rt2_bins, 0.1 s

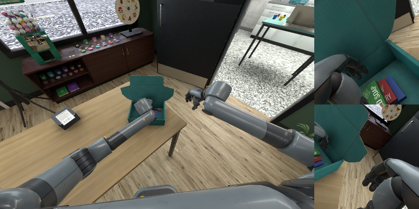R 535 -245 222, 2 1 -100, 98 19 2, 45, tips 17 16 124, 26 78 125, 6 78 125, -15 78 121. L 621 -2 73, 4 -1 -100, -99 14 -4, 88, tips 16 6 123, 28 -98 125, 6 -99 125, -17 -99 121. Base. Head -6 50. Camera 127 -8 736, 63 -6 -77, -10 -100 0

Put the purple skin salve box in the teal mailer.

0 128 128 128 128 128 128 135 128 128 128 128 128 128 128 128 128 128 128 128 127 129 143 128 128 128 20 128 128 128 128 128 128 128 128 128 128 128 128 128 128 128 128 128
